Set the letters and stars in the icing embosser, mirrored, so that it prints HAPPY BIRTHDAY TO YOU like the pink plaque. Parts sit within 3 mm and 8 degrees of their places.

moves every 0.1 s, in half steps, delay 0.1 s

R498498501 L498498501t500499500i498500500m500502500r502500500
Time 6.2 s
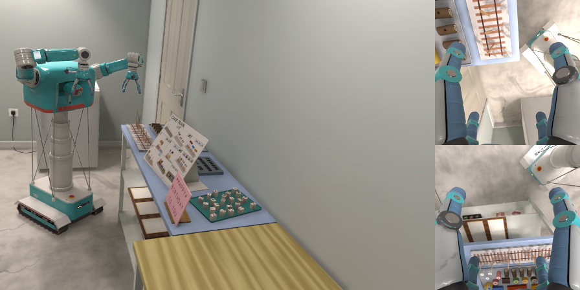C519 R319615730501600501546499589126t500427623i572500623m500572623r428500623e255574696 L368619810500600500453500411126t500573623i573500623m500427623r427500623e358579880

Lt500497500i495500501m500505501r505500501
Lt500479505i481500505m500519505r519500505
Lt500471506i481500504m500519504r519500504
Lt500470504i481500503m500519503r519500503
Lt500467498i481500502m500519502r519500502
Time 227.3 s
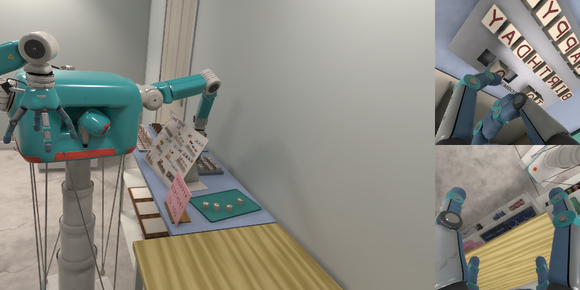C519 R402578445501600501581499558126t500427623i572500623m500572623r428500623e336556440 L496672684505599490591499541000t500476580i520500623m500505597r480500623e497560648

L500514500
L498516502
L498516504
L498514504
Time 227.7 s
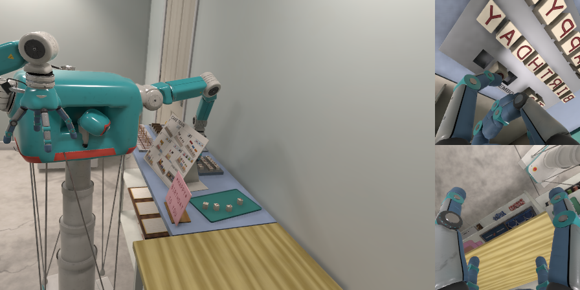C519 R402578445501600501581499558126t500427623i572500623m500572623r428500623e336556439 L496675684506599488591500541000t500476579i518500622m500505596r480500623e498563648

L498512502i505500502
Li509500504
L500502496i511500505
L501492494i513500505
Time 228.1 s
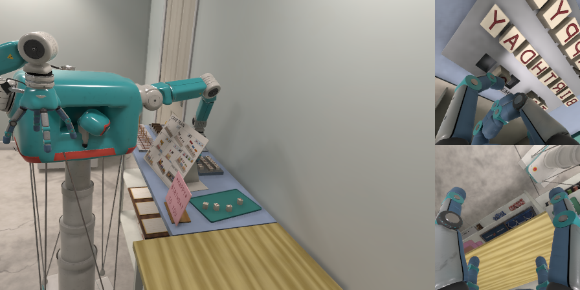C519 R401578445501600501581499558126t500427623i572500623m500572623r428500623e336556439 L496676685506599488591500541000t500476580i515500620m500505597r480500623e498565648

L500482496i515500505
L500478498i515500504
L500478500i503500501
L500486500i494500499
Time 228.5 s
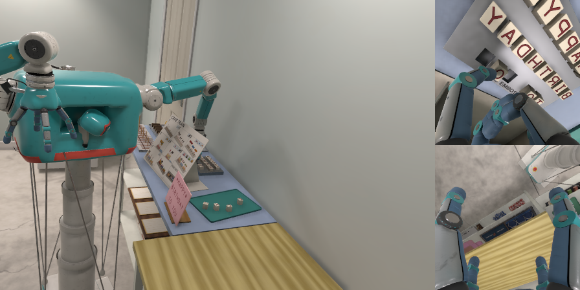C519 R402578445501600501581499558126t500427623i572500623m500572623r428500623e336556440 L496672684506599487591500541000t500476580i530500626m500505597r480500623e497561648

Li491500498
L500498500i492500498
hold
L500494500
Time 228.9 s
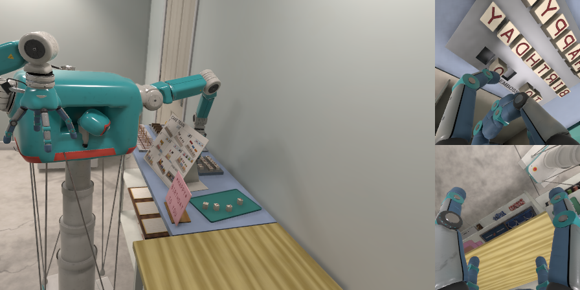C519 R402578445501600501581499558126t500427623i572500623m500572623r428500623e336556440 L496671684506599487591500541000t500476579i522500624m500505597r480500623e497560648

L500482500
L502470498
L511462489500506500500
L525460472500516502500
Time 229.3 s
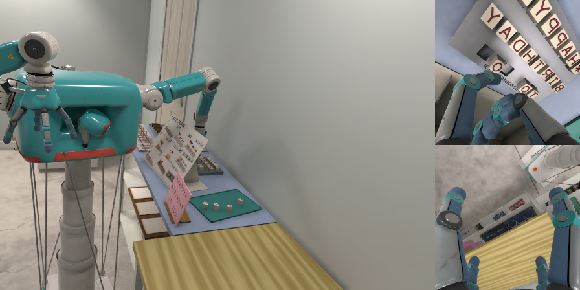C519 R402578445501600501581499558126t500427623i572500623m500572623r428500623e336556440 L496667683506599487591500541000t500476580i520500623m500505597r480500623e496557647

L548466442499530506500
L570474416497544510500
L581482401495554512500
L580488393493558513500
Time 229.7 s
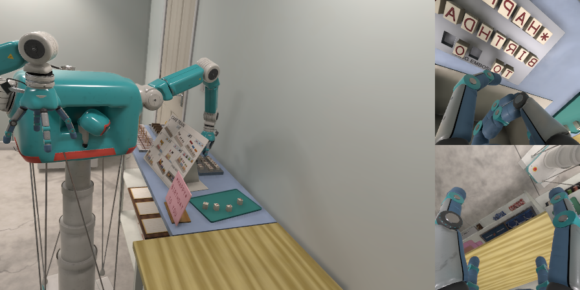C519 R401578445501600501581499558126t500427623i572500623m500572623r428500623e336556439 L508661668497599485599505515000t500476579i520500623m500505596r480500623e494546644

L569492384493562511500
L560492377493564505500
L548492372494568497500
L536494369497570492500
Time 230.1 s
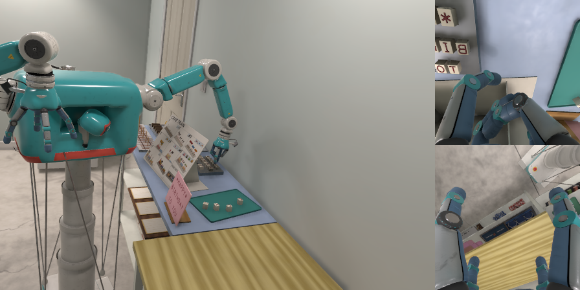C519 R402578445501600501581499558126t500427623i572500623m500572623r428500623e336556439 L523659642484598486594511468000t500476580i520500623m500505597r480500623e495545641

L522496365497574488500
L509498362497578484500
L491500363500578482500
L476504365501578484500
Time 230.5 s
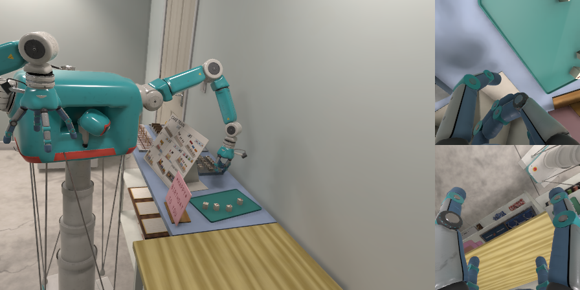C519 R402578445501600501581499558126t500427623i572500623m500572623r428500623e336556439 L526659613487599494562503421000t500476580i520500623m500505597r480500623e498546638

L464510368501580484500
L459514374499578484500
L461522382499570486500
L461530398501562490500e530628481
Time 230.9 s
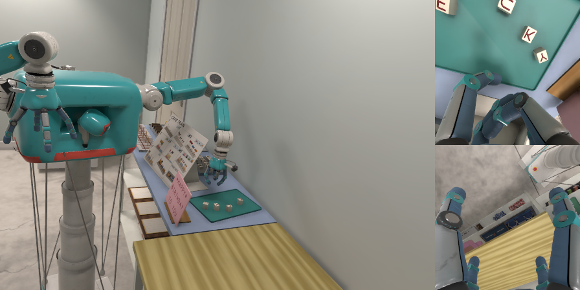C519 R402578445501600501581499558126t500427623i572500623m500572623r428500623e336556439 L518662584497600499508500400000t500476579i520500623m500505597r480500623e503562640

L472538431501542494500
L483540464500522498500
L491536489500510500500
L498528500
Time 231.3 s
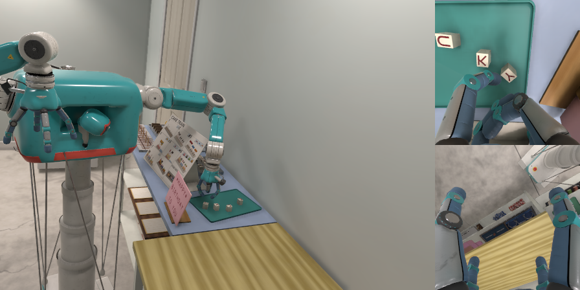C519 R402578445501600501581499558126t500427623i572500623m500572623r428500623e336556439 L513670571500600500480500402000t500476580i520500623m500505597r480500623e507584636

L500516502
hold
hold
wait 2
L498510502
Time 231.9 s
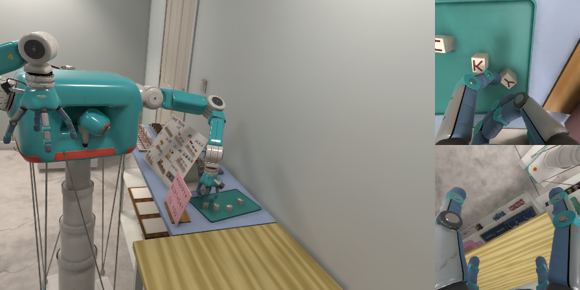C519 R402578445501600501581499558126t500427623i572500623m500572623r428500623e336556439 L513674571500600500479500402000t500476579i520500623m500505596r480500623e507588635

L498522502
L498526502
L498522502
L498512502
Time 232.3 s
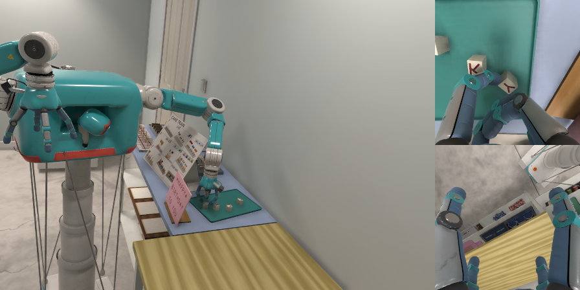C519 R402578445501600501581499558126t500427623i572500623m500572623r428500623e336556439 L513678571500600500480500402000t500476580i520500623m500505597r480500623e507591635

hold
hold
Li493500500r507500500
hold
hold
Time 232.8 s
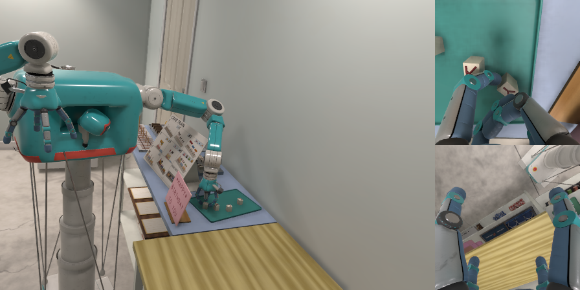C519 R402578445501600501581499558126t500427623i572500623m500572623r428500623e336556439 L513680571500600500480500402000t500476579i519500623m500505596r481500623e506592635

Li495500499r505500500
Li492500497r507500498
Li490500496r510500497
Li488500495r511500495
Li486500494r513500494
Li484500492r513500493
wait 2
L500478500
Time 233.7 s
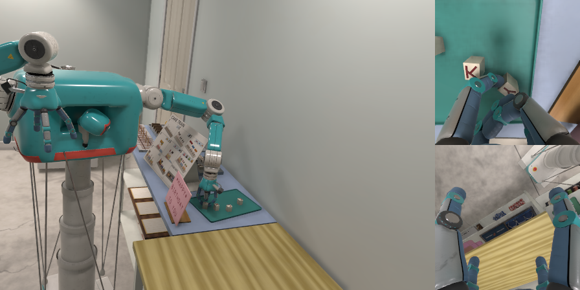C519 R402578445501600501581499558126t500427623i572500623m500572623r428500623e336556439 L513680571500600500480500402000t500476580i515500624m500505597r485500624e506592635

L500458500
L500450502500498500500
L501450506500494500500
L510460525500480500500
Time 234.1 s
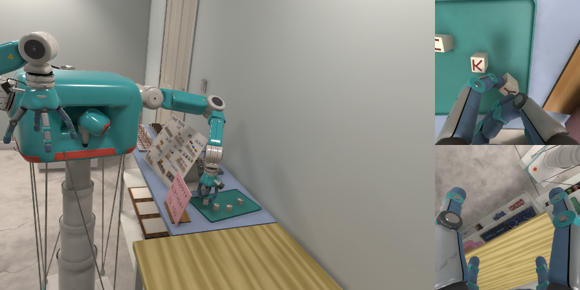C519 R402578445501600501581499558126t500427623i572500623m500572623r428500623e336556439 L513673571500600500480500402000t500476580i515500624m500505597r484500624e507587636

L518472546500460500500
L528482571500436500500
L536488592500416500500
L539492600498408500500
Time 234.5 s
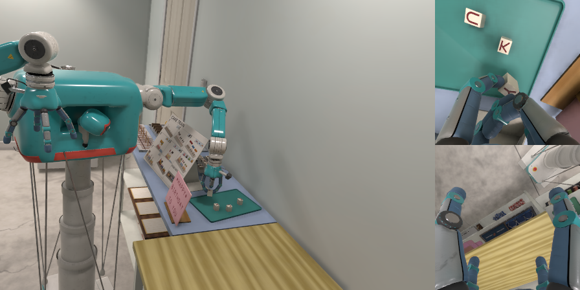C519 R402578445501600501581499558126t500427623i572500623m500572623r428500623e336556439 L517666580500600500510500401000t500476580i515500624m500505597r484500624e505574640

L535492602498408500500
L531492601500408500500
L525494601500408500500
L515494600500408500500
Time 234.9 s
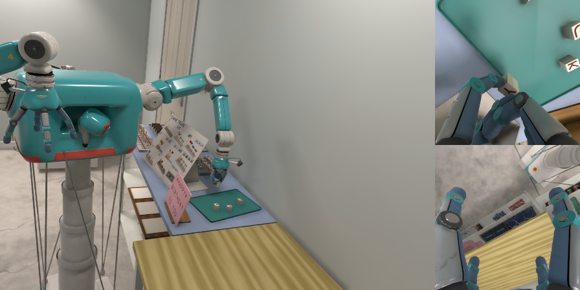C519 R402578445501600501581499558126t500427623i572500623m500572623r428500623e336556439 L525665602500600500572500431000t500476579i515500624m500505596r484500624e501554640

L507496599500408500500
L499496600500406500500
L489498599500406500500
L481498597500408500500
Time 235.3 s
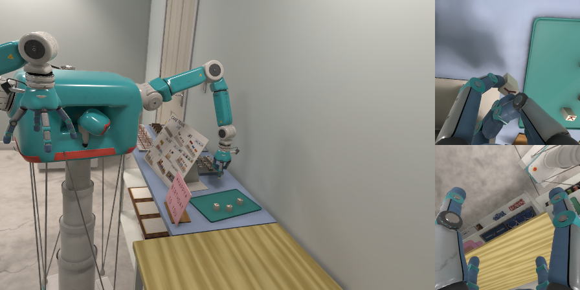C519 R402578445501600501581499558126t500427623i572500623m500572623r428500623e336556439 L527665624501600500600499496000t500476580i515500624m500505597r484500624e498546637

L471500598500408500500
L465500597500408500500
L459502597500408500500
L451502594500406500500
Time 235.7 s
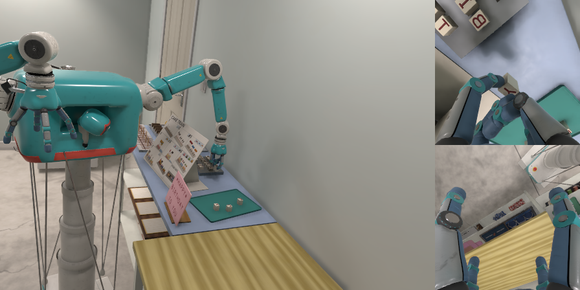C519 R402578445501600501581499558126t500427623i572500623m500572623r428500623e336556439 L520665648501600500573499569000t500476579i515500624m500505597r484500624e495544641

L443504593500406500500
L435504592500406500500
L431506590500408502500
L434510584500414502500
